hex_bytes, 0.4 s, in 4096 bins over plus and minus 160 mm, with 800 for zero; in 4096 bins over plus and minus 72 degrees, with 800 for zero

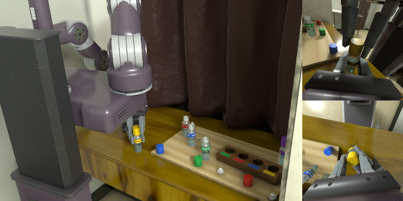R -100 668 1175, 0 100 -1, -96 0 28, 39. L -100 715 1174, 26 27 -93, -96 0 -27, 33. Base. Camera 770, -3 42 91, 100 6 0

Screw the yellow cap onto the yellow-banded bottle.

8047FF7F58058002FC94F800800800800800800ACF800800800
